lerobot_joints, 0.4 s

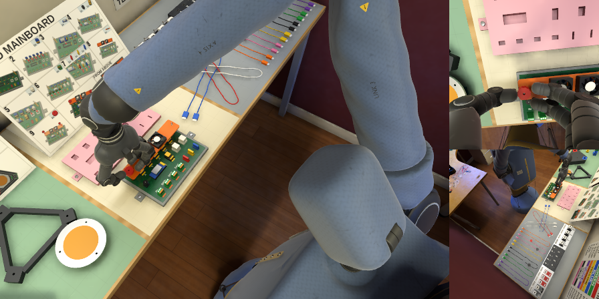R joints 150 -7 -125 111 -29 42 -72, 551 212 807, 0 -1 -100, 24 -97 1, 22, tips 0 -23 159, 15 22 160, -15 22 160. Torso joints 321. Base. Camera 72 258 1618, 41 -31 -85, -57 -82 3
{"j1.pos": 149.9, "j2.pos": -6.7, "j3.pos": -125.1, "j4.pos": 110.8, "j5.pos": -29.0, "j6.pos": 42.4, "j7.pos": -72.0, "grip.pos": 15, "thumb_x.pos": 0.0, "thumb_y.pos": -22.9, "thumb_z.pos": 158.8, "index_x.pos": 15.2, "index_y.pos": 21.9, "index_z.pos": 159.9, "middle_x.pos": -15.2, "middle_y.pos": 22.1, "middle_z.pos": 160.4, "t1.pos": 320.7, "forward.pos": 0.0, "left.pos": 0.0, "turn_left.pos": 0.0}

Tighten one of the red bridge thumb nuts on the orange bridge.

{"j1.pos": 154.6, "j2.pos": -10.0, "j3.pos": -130.7, "j4.pos": 111.4, "j5.pos": -18.2, "j6.pos": 43.2, "j7.pos": -117.2, "grip.pos": 15, "thumb_x.pos": 0.0, "thumb_y.pos": -23.4, "thumb_z.pos": 158.8, "index_x.pos": 15.2, "index_y.pos": 21.5, "index_z.pos": 160.7, "middle_x.pos": -15.2, "middle_y.pos": 21.4, "middle_z.pos": 160.4, "t1.pos": 320.4, "forward.pos": 0.0, "left.pos": 0.0, "turn_left.pos": 0.0}
